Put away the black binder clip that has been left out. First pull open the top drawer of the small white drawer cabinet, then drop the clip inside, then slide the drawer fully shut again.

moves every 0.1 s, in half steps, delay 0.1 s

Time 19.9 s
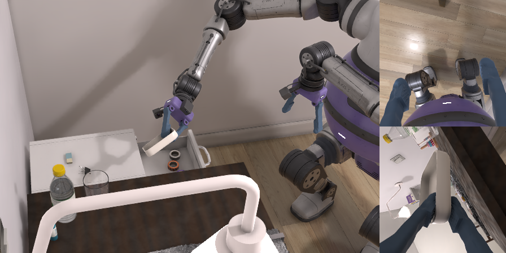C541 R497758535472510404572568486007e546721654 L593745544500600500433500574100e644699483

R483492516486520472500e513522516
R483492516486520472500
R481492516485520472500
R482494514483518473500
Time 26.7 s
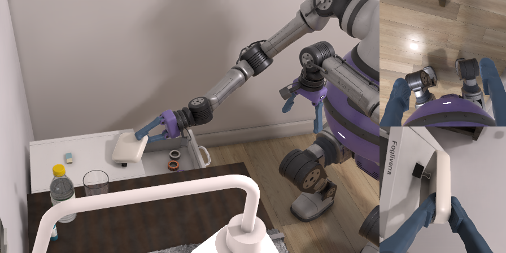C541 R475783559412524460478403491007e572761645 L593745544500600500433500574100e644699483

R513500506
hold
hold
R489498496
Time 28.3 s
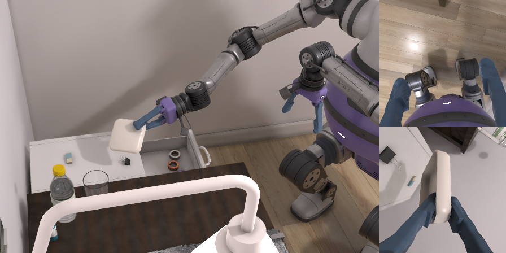C541 R473768554417525450497409459007e559747651 L593745544500600500433500574100e644699483

R509492492526482517500e475458517
R509492492526480517500e478462514
R509490492526480517500e482468514
R509490492526482519500
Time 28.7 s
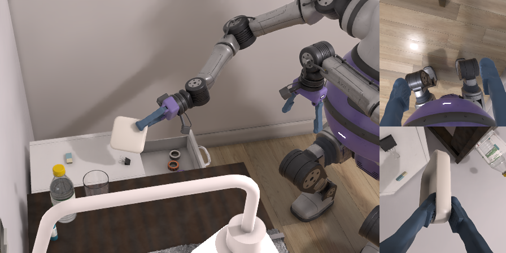C541 R475766552421525444516420442007e554739654 L593745544500600500433500574100e644699483

R509490492524482520500
R507490493524482520500
R509490492523482522500
R509492492523482522500
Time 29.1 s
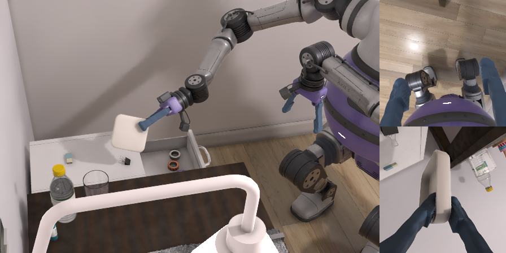C541 R477764551425523438536436432007e552734656 L593745544500600500433500574100e644699483

R509490492523482524500
R509490492523482524500
R509490492521482524500
R509490492521482524500
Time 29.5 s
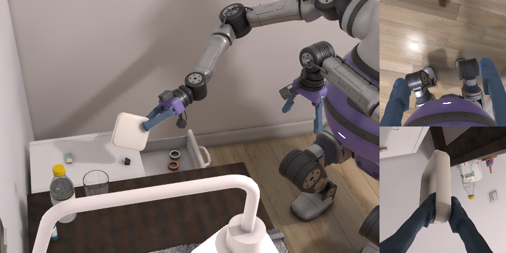C541 R479762549430521432556457429007e551730657 L593745544500600500433500574100e644699483

R509490492519484527500
R509490492519484527500
R509492492519484527500
R509490492517484527500
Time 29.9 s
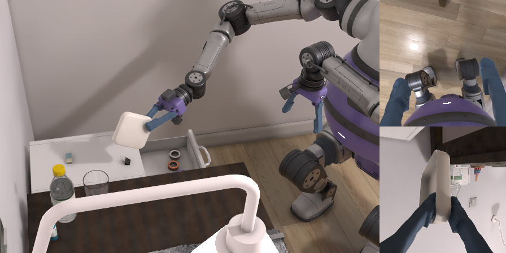C541 R481760547435519426571481433007e550728658 L593745544500600500433500574100e644699483

R509490492517484527500
R511492492519484527500
R511494492519484527500
R512496490519484527500
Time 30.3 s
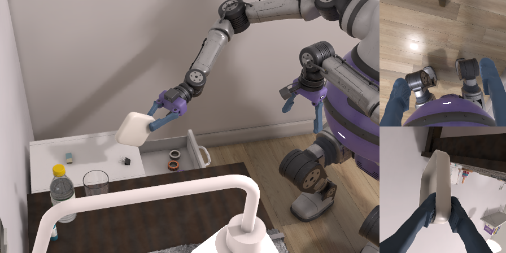C541 R483758545441517421581506441007e549727658 L593745544500600500433500574100e644699483

R512496490521484526500
R514498489521484524500
R516500489521482523500
R516502487523480522500
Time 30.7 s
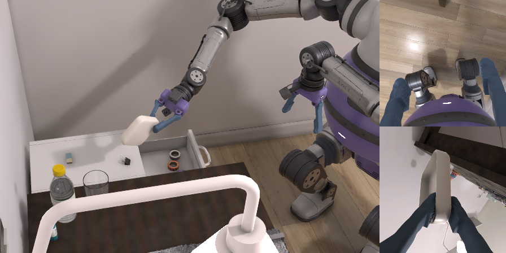C541 R487758543448519417584530455007e548724658 L593745544500600500433500574100e644699483

R516502487523480522500
R516504487521480523500
R516504487521478523500
R518504486519478523500
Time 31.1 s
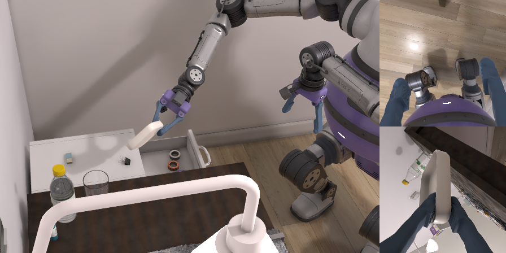C541 R490759540458526413582551475007e546720657 L593745544500600500433500574100e644699483

R518504486517478523500
R518504486517476523500
R518502486515476524500
R518504486513476524500e505520493
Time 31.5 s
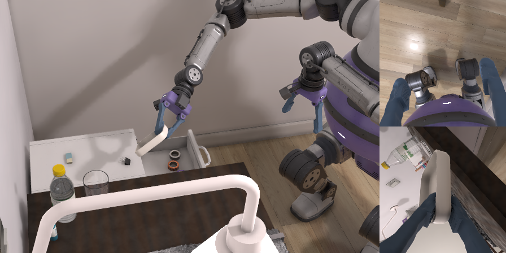C541 R494759537469530410574567497007e547722655 L593745544500600500433500574100e644699483

R518504486511476524500
R518502486509476525500
R518504486509474525500
R518504486507474525500
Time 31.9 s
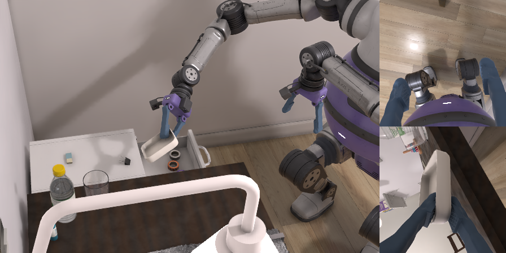C541 R498760534481533408559579516007e548727653 L593745544500600500433500574100e644699483

R518502486505474526500
R518502486505474526500
R518504486503474526500
R518504486501476526500e501512482
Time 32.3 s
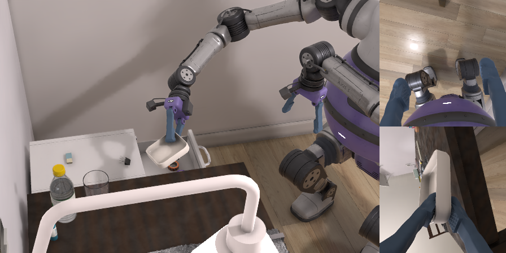C541 R502761531493534406537588529007e549732649 L593745544500600500433500574100e644699483

R518502486501476526500
R518500486499474527500
R518502486497474527500
R518504486495474525500
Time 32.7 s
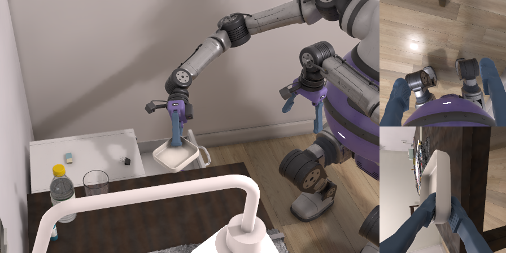C541 R506762528505533406512594533007e550735645 L593745544500600500433500574100e644699483

R518508486495476525500
R515522481494482520500
R511536473496488513500
R507542474497494507500e516530458
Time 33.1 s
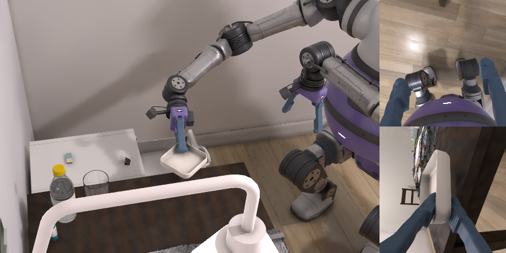C541 R509767523514531406493595530007e551740637 L593745544500600500433500574100e644699483

R504538479e525538461
R502524489e520528476 L500500500
Re507510493
hold
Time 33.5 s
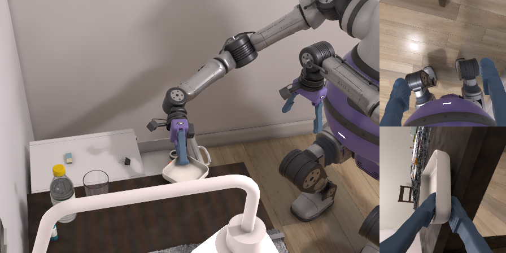C541 R510772521514530406492595529007e555745632 L593745544500600500433500574100e644699483

hold
R500506500e505508495
R500510500e512516490
R500512500e515520485
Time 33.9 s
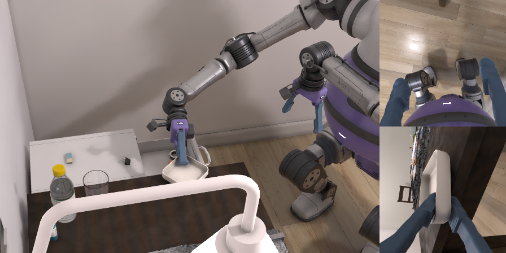C541 R510773521514530406492595529007e556747631 L593745544500600500433500574100e644699483

R500512500500500500540e515518485
R500508500500500500540e511512492
R500502500500500502540
R500500500500500500539
